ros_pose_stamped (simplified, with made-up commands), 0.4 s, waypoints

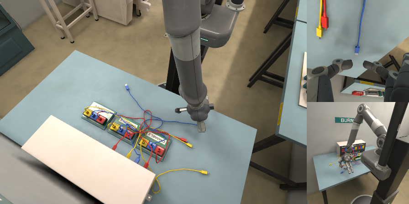R 376 228 71, -13 36 -93, -94 -35 0, 26, tips 0 -26 158, 30 124 157, 0 24 160, -30 125 157. Base. Camera 778 135 839, -44 -20 -87, -43 90 1
pose: {position: {x: 0.3759, y: 0.2278, z: 0.0709}, orientation: {x: -0.807, y: 0.558, z: 0.159, w: 0.110}}
gripper: {position: 0.0261}
thumb: {thumb_x: 0.0000, thumb_y: -0.0258, thumb_z: 0.1576}
index: {index_x: 0.0303, index_y: 0.1244, index_z: 0.1572}
middle: {middle_x: 0.0000, middle_y: 0.0237, middle_z: 0.1603}
ring: {ring_x: -0.0303, ring_y: 0.1246, ring_z: 0.1571}
base: {forward: 0.0000, left: 0.0000, turn_left: 0.000}

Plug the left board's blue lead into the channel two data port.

pose: {position: {x: 0.3761, y: 0.2302, z: 0.0134}, orientation: {x: -0.798, y: 0.504, z: 0.301, w: 0.136}}
thumb: {thumb_x: 0.0000, thumb_y: -0.0260, thumb_z: 0.1576}
index: {index_x: 0.0303, index_y: 0.1246, index_z: 0.1570}
middle: {middle_x: 0.0000, middle_y: 0.0238, middle_z: 0.1602}
ring: {ring_x: -0.0303, ring_y: 0.1240, ring_z: 0.1579}
base: {forward: 0.0001, left: 0.0000, turn_left: 0.000}
